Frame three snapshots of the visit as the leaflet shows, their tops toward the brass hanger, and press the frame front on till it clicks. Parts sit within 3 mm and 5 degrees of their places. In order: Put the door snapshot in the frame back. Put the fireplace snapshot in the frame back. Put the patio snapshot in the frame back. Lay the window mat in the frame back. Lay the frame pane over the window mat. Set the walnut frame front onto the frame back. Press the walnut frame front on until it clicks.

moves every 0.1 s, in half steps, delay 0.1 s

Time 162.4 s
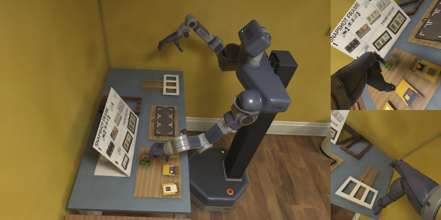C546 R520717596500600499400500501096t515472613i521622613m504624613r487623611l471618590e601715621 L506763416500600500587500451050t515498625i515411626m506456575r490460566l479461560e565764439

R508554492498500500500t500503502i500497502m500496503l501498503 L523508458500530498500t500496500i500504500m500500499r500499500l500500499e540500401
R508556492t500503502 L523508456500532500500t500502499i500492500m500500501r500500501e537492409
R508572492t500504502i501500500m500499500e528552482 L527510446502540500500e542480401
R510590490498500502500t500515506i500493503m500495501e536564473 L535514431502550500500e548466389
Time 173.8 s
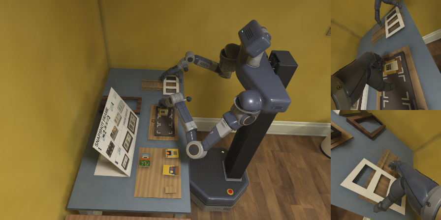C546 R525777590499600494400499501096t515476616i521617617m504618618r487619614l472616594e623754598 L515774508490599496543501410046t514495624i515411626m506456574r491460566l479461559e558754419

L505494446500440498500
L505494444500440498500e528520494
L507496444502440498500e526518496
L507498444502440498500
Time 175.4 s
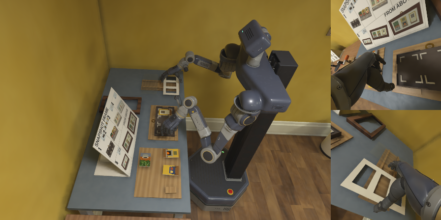C546 R525777590499600494400499501096t515476616i521617617m504618618r487619614l472616594e623754598 L519773466501600498588500547046t515495624i515411626m506456574r491460566l479461559e579770431

L506502472498472500500e533512555
L503502468500468500500e529508556
L503504462502464502500e525506556
L505502460500460502500e521502554
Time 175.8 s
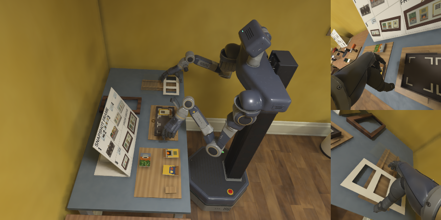C546 R525777590499600494400499501096t515476616i521617617m504618618r487619614l472616594e623754598 L520773459502600499573499569046t515495624i515411626m506456574r491460566l479461559e588774448

L507502454500454502500e515496558
L507504450500446502500e509492560
L507506446500442502500e501488558
L507506444500440502500e493484552
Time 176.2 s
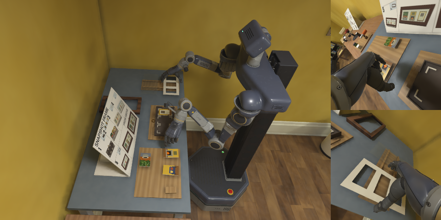C546 R525777590499600494400499501096t515476616i521617617m504618618r487619614l472616594e623754598 L521774450501600500548500588046t515495624i515411626m506456574r491460566l479461559e590773457

L507508448500446502500e487484544
L505510454500452502500e485484538
L503510466500462502500e487484532
L504510478500472500500e492486526
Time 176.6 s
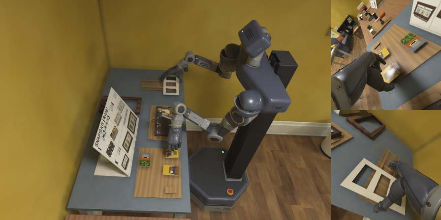C546 R525777590499600494400499501096t515476616i521617617m504618618r487619614l472616594e623755598 L522776440500600500509500600046t515495624i515411626m506456574r491460566l479461559e588770467

L504508488500484500500e496492518
hold
hold
hold
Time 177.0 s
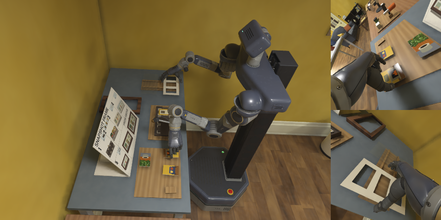C546 R525777590499600494400499501096t515476616i521617617m504618618r487619614l472616594e623754598 L522778437500600500496500600046t515495624i515411626m506456574r491460566l479461559e587768471

L502508502
L502516506e512500504
L502520506e514500508
L504520502e512500508
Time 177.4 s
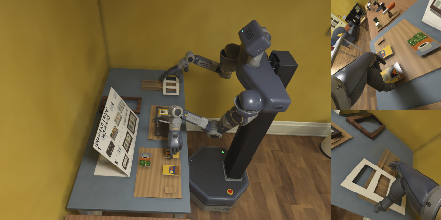C546 R525777590499600494400499501096t515476616i521617617m504618618r487619614l472616594e623754598 L522780438500600500496500600046t515495624i515411626m506456574r491460566l479461559e589768471

L502522500e512502506
L502518500e510500504
L502510498e506500502
hold
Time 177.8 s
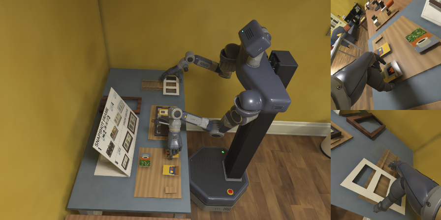C546 R525777590499600494400499501096t515476616i521617617m504618618r487619614l472616594e623754598 L523784438500600500496500600046t515495624i515411626m506456574r491460566l479461559e591769472

hold
Lt500496500i500503500
Li500504500
Lt500496500
Lt500496500i500504500
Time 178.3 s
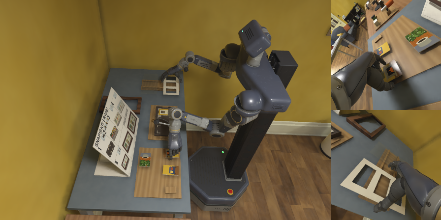C546 R525777590499600494400499501096t515476616i521617617m504618618r487619614l472616594e623754598 L523784438500600500496500600041t515491624i515415626m506456574r491460566l479461559e591769472

Lt500496500i500504500
Li500504500
Lt500497500i500504500
Lt501499500i501502500
Lm500500498r499500499l500500499
Lt501497500i501503500m500500497r499499498l500500498
Lt500497500
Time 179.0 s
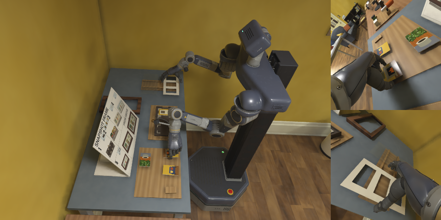C546 R525777590499600494400499501096t515476616i521617617m504618618r487619614l472616594e623754598 L523784438500600500496500600037t515489624i515418626m506456572r490460565l479460558e591769472

Lm500500498r500499498
Ll500500499
L502498500
L502490500500504500500
L502482500500512500500e502496512
L500478506500524500500e512494520
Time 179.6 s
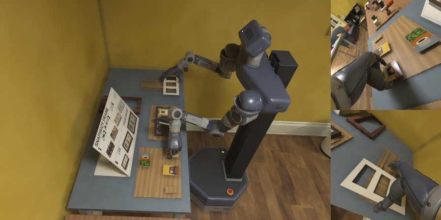C546 R525777590499600494400499501096t515476616i521617617m504618618r487619614l472616594e623754598 L523783438500600500498500600037t515489625i515418626m506456571r490459563l478460557e591768473

L498478518500538500500e522494520
L498480526500550500500e528504502
L499482534500556500500e530514484
L497486538500560502500e528516474
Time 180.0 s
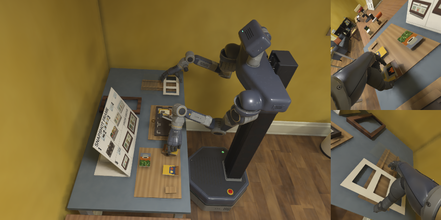C546 R525777590499600494400499501096t515476616i521617617m504618618r487619614l472616594e623754598 L522779442500600500524500597037t515489625i515418626m506456571r490459563l478460557e595768475

L495488540500560502500e526516470
L495492540500560500500e522514470
L495494540500560500500
L497494540502560500500
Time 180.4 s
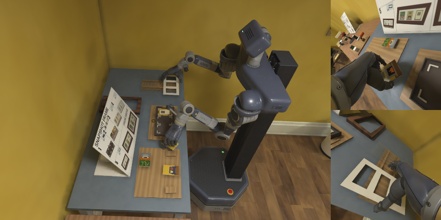C546 R525777590499600494400499501096t515476616i521617617m504618618r487619614l472616594e623754598 L520776452500600500568500573037t515489625i515418626m506456571r490459563l478460557e602772467

L497494540502560500500
L497496540500560502500
L497496540500560502500
L495496540502560500500
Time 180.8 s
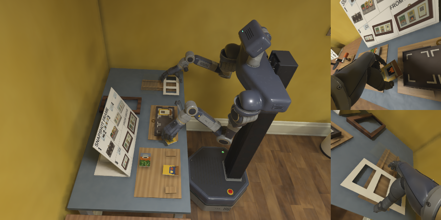C546 R525777590499600494400499501096t515476616i521617617m504618618r487619614l472616594e623754598 L519775461500600499593501535037t515489625i515418626m506456571r490459563l478460557e604774461

L495496540502558500500
L497498540500558500500
L497498540500560502500
L495498540502560502500
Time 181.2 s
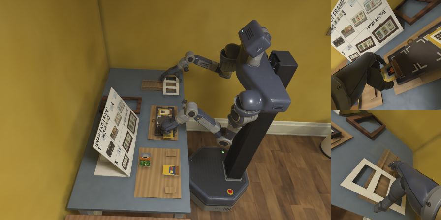C546 R525777590499600494400499501096t515476616i521617617m504618618r487619614l472616594e623754598 L518775471500600500600500491037t515489625i515418626m506456571r490459563l478460557e601774461

L495498540502560500500
L497500540500560500500
L497500542500560500500
L495498540500560500500
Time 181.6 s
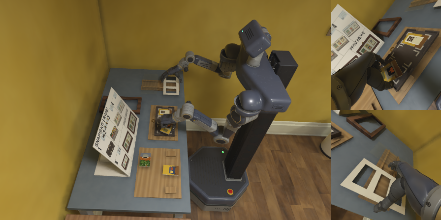C546 R525777590499600494400499501096t515476616i521617617m504618618r487619614l472616594e623754598 L517775479500600500588500453037t515489625i515418626m506456571r490459563l478460557e597772464

L495498540500560500500
L497500540502560500500e458480527
L497502540502560500500e458478525
L497502540500560502500e456478521
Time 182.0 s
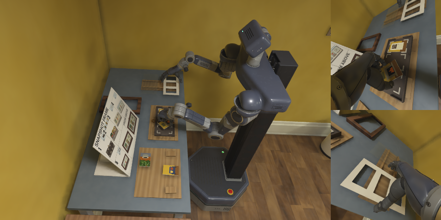C546 R525777590499600494400499501096t515476616i521617617m504618618r487619614l472616594e623754598 L515775489500600500554500416037t515489625i515418626m506456571r490459563l478460557e586768471

L497502538500560502500
L497502536500554500500
L496504530500546500500
L498506522502536500500
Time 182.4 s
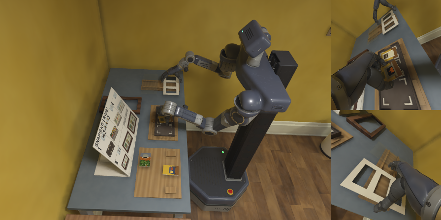C546 R525777590499600494400499501096t515476616i521617617m504618618r487619614l472616594e623754598 L514776498500600500514500401037t515489625i515418626m506456571r490459563l478460557e578763474

L500506512502524500500
L500504504500512500500
hold
hold
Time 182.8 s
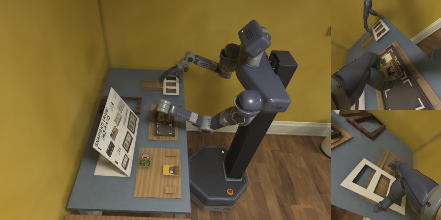C546 R525777590499600494400499501096t515476616i521617617m504618618r487619614l472616594e623754598 L513777501500600500499500400037t515489625i515418626m506456571r490459563l478460557e575762474

L502510500502500508500
L500520500502500514500
L500522498500500514500
L500516498500500510500
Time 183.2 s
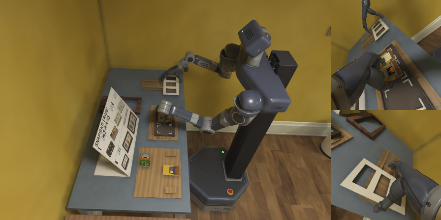C546 R525777590499600494400499501096t515476616i521617617m504618618r487619614l472616594e623754598 L513780501494600501499500400037t515489625i515418626m506456571r490459563l478460557e579765472

L502512498500500506500
L502508498
L504504500
L506500500
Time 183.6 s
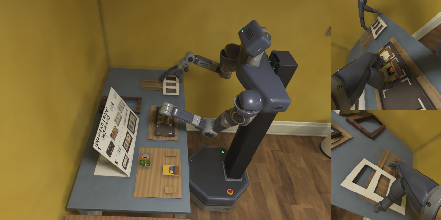C546 R525777590499600494400499501096t515476616i521617617m504618618r487619614l472616594e623754598 L513782501490600500498500400037t515489625i515419626m506456571r490459563l478460557e580766471

L506500498
L506500498t501498500i500502500
Lt500499500i500501500
Lt500501500i500499500
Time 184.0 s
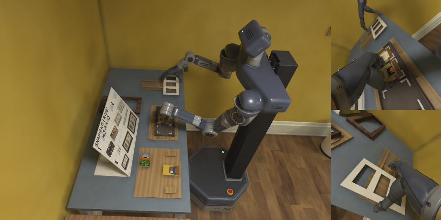C546 R525777590499600494400499501096t515476616i521617617m504618618r487619614l472616594e623754598 L514782501490600500498500400037t515489625i515419626m506456571r490459563l478460557e581766471

Lt500502500i500498500
Lt500504500i500496500
hold
hold
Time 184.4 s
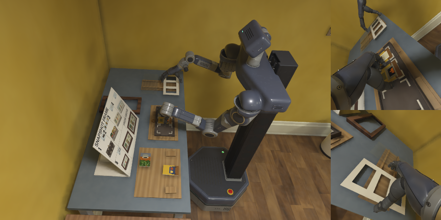C546 R525777590499600494400499501096t515476616i521617617m504618618r487619614l472616594e623754598 L514782501490600500498500400040t515492625i515416626m506456571r490459563l478460557e581766471

Lt500501500
L502500498t500499500i501498500
Lt500499500
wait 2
L500482496500496500500i500499500
L498466488500488500500t500503500i500496500m500500501r500500501l500500501
L487460462500472498500t500503500i499497500m500500502r500500502e490490510
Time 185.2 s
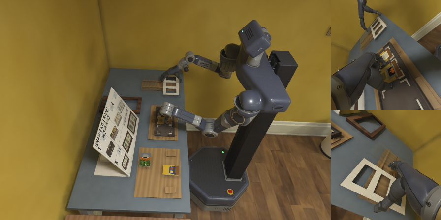C546 R525777590499600494400499501096t515476616i521617617m504618618r487619614l472616594e623754598 L514781500490600500500500400042t515492625i516414626m506456571r490459563l478460557e581766471

L479464436502458496500m500500503l500500502
L471474416502450496500r500500502
L466484403500444498500
L464492399500442498500m500500501r500501501l501500501
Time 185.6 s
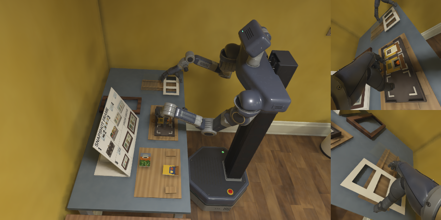C546 R525777590499600494400499501096t515476616i521617617m504618618r487619614l472616594e623754598 L508774486493600498533501405047t515495625i515411626m506456573r490459565l478460559e578765470

L464496399502442496500e486498492
L464498399502442496500e484494494
L464500399502442498500e482494492
L464502399502442498500e480494492
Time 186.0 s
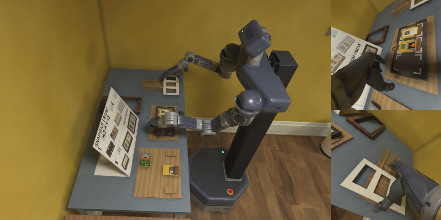C546 R525777590499600494400499501096t515476616i521617617m504618618r487619614l472616594e623754598 L500773464497600498570501429047t515495625i515411626m506456574r490460566l479460559e575764468

L466502399502442498500e478492492
L466502399502442500500e476490492
L464506401502442500500
L469508408502446500500
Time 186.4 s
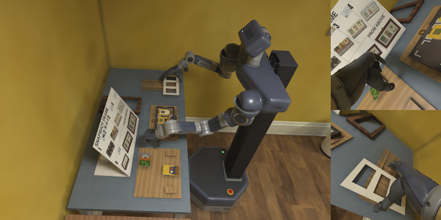C546 R525777590499600494400499501096t515476616i521617617m504618618r487619614l472616594e623754598 L493774442499600499594501466047t515495625i515411626m506456574r490460566l479460559e569762466

L473510420502454500500
L479514442500466500500
L487516462500476500500
L496510482500486500500
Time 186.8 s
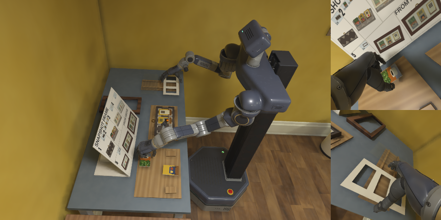C546 R525777590499600494400499501096t515476616i521617617m504618618r487619614l472616594e623754598 L487777427500600501600500496047t515495625i515411626m506456574r490460566l479460559e566761464

hold
hold
hold
hold
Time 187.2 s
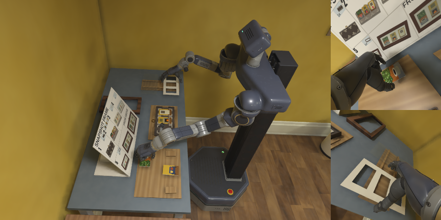C546 R525777590499600494400499501096t515476616i521617617m504618618r487619614l472616594e623754598 L487777425500600501600500500047t515495625i515411626m506456574r490460566l479460559e566761464

hold
L502508500
L502518500
L502522500
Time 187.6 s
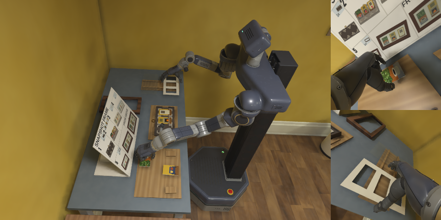C546 R525777590499600494400499501096t515476616i521617617m504618618r487619614l472616594e623754598 L487779426500600501600500500047t515495625i515411626m506456574r490460566l479460559e567762464

L500522500500502502500
L500520500
L502518500
L502510498500500500500
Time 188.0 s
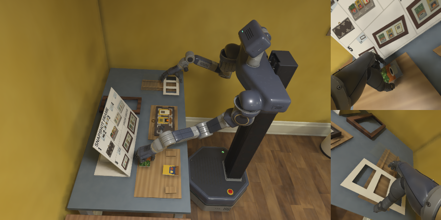C546 R525777590499600494400499501096t515476616i521617617m504618618r487619614l472616594e623754598 L486783426499600500600501499047t515495625i515411626m506456574r490460566l479460559e569763464

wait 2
Lt500497500i500503500
Lt500496500i500504500
Lt500496500i500504500
Lt500496500i500504500
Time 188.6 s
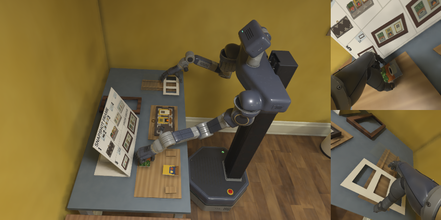C546 R525777590499600494400499501096t515476616i521617617m504618618r487619614l472616594e623754598 L486784426500600500600500499042t515492625i515414626m506456574r490460566l479460559e570763464

Lt500497500i500504500
Lt500497500i500504500
Lt500497500i500505500
Lt500497500i500501500
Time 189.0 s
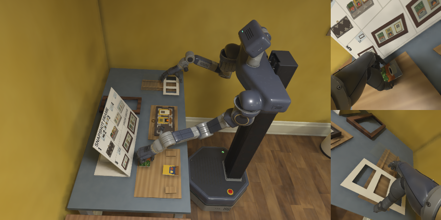C546 R525777590499600494400499501096t515476616i521617617m504618618r487619614l472616594e623754598 L486784426500600500600500499037t515489625i515419626m506456574r490460566l479460559e570763464

Lt500498500i500502500m500500499
Lm500500498r500500498l500500498
Lt500498500i500503500m500500497
Lr500499498l500500498
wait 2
L502488500500504500500
L504474506500512500500e484488504
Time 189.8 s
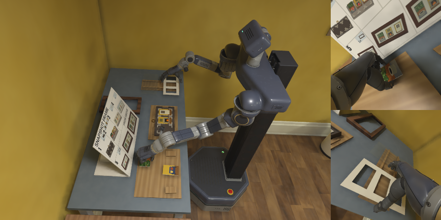C546 R525777590499600494400499501096t515476616i521617617m504618618r487619614l472616594e623754598 L486784426500600500600500499037t515489625i515419626m506456571r490459563l479460557e570763464

L512468520500524500500e486490504
L521470540500538500500e494496502
L531474556500548500500
L535480567500556500500
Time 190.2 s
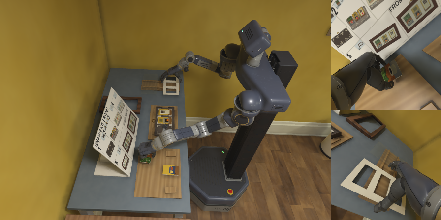C546 R525777590499600494400499501096t515476616i521617617m504618618r487619614l472616594e623754598 L489778432499600500597500477037t515489625i515419626m506456571r490459563l479460557e568762464

L537488573500560500500
L537492575502560500500
L539494575502560500500
L539496577502560498500e504500510
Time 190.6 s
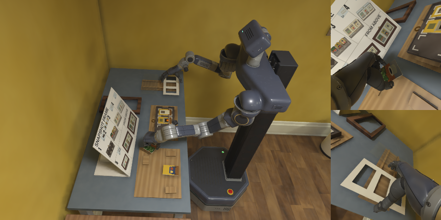C546 R525777590499600494400499501096t515476616i521617617m504618618r487619614l472616594e623754598 L497775448499600500578501438037t515489625i515419626m506456571r490459563l479460557e570764464

L539498577500560498500e504498512
L539498577500560500500e504498510
L539500575502560500500
L537500573502558500500e502504494
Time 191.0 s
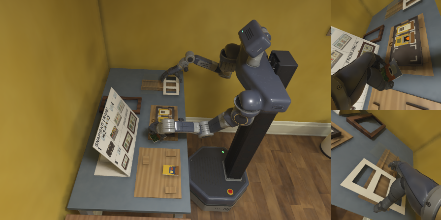C546 R525777590499600494400499501096t515476616i521617617m504618618r487619614l472616594e623754598 L505775465499600500543500410037t515489625i515419626m506456571r490459563l479460557e572764466

L533502565500554500500e501512464
L529506556500546498500e501516450
L523512540502534498500e499510464
L516512526502524500500e500504484
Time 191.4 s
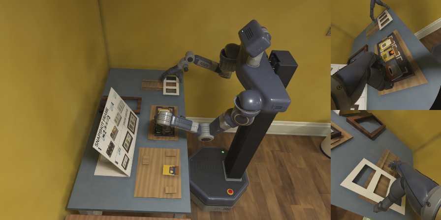C546 R525777590499600494400499501096t515476616i521617617m504618618r487619614l472616594e623754598 L512776479500600499506499400037t515489625i515419626m506456571r490459563l479460557e572766459

L508506514502512500500
hold
hold
hold
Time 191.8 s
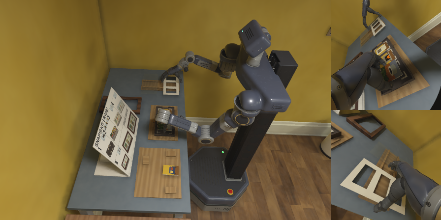C546 R525777590499600494400499501096t515476616i521617617m504618618r487619614l472616594e623754598 L513777482500600500498500400037t515489625i515419626m506456571r490459563l479460557e572766458

hold
L502510498500500506500
L502520500500500512500
L502520500500498512500
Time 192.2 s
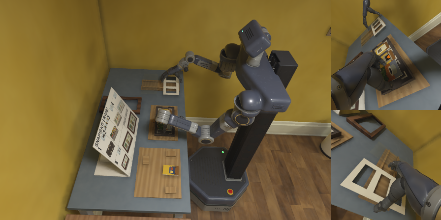C546 R525777590499600494400499501096t515476616i521617617m504618618r487619614l472616594e623754598 L513779482497600500498500400037t515489625i515419626m506456571r490459563l479460557e575768458

L502516498500498510500
L502512498500500506500
L502508500
L504504500
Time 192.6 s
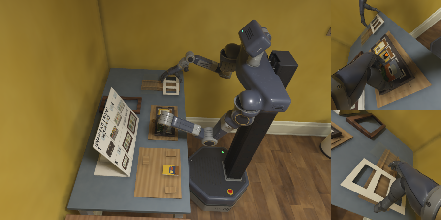C546 R525777590499600494400499501096t515476616i521617617m504618618r487619614l472616594e623754598 L513782482491600500499500400037t515489625i515419626m506456571r490459563l479460557e578769457

L506500498
L508500498
Lm500500499r500500499
L504500498t500499500i500501500
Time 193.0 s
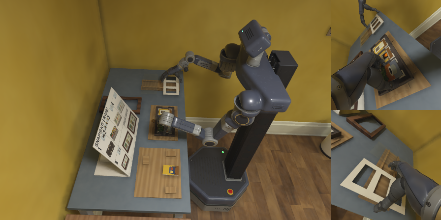C546 R525777590499600494400499501096t515476616i521617617m504618618r487619614l472616594e623754598 L513782482491600500499500400037t515489625i514419626m506456571r490459563l479460557e579770456

Lt500501500i500499500m500500501r500500501
Lt500502500i500498500m500500501r500500501
Lt500504500i500496500
hold
hold
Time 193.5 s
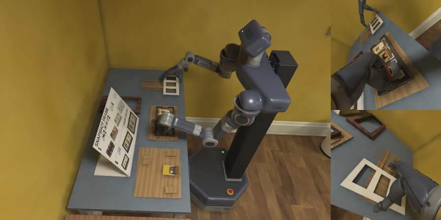C546 R525777590499600494400499501096t515476616i521617617m504618618r487619614l472616594e623754598 L514782482491600500499500400039t515491625i514417626m506456571r490459564l479460557e579770456

hold
hold
Li500498500
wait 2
Li501499500m500500503r500500502l500501503
L502496498t500498500i501502500m500500502r500500501l500500502
L502484498500498500500m500500499l501500500
L500468494500496500500r500500498
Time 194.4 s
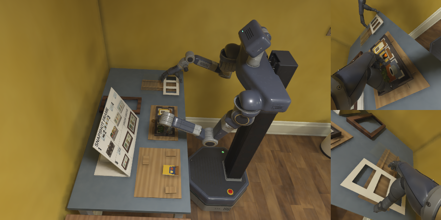C546 R525777590499600494400499501096t515476616i521617617m504618618r487619614l472616594e623754598 L514781482491600500500500400042t515492625i515415626m506456573r490459565l479461559e578769457

L498456476500492500500t500498500i500502500l500500498
L495452454500488498500t501500500i500501500m500500503r500500502l500500501e472490484
L493458436502484496500t500498500i500503500m500500501r500500501l500500501e469496444
L491466426502484496500t500499500i500499500m500500502r500500502l500500502e473498412
